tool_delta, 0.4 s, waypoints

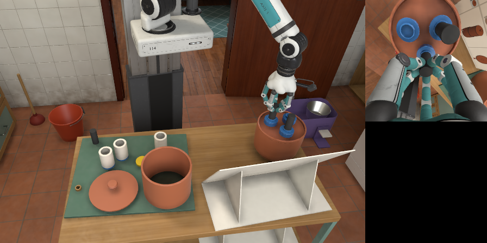R 355 705 865, 0 100 0, -98 0 -18, 19, tips 0 -17 145, 16 -5 146, 10 14 146, -10 15 145, -17 -6 145. Base. Camera 922, 1 67 74, 100 -1 0

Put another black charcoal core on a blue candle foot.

R500500501500500501487t500499500i499500500m500500501r500500501l501500500 B500499500
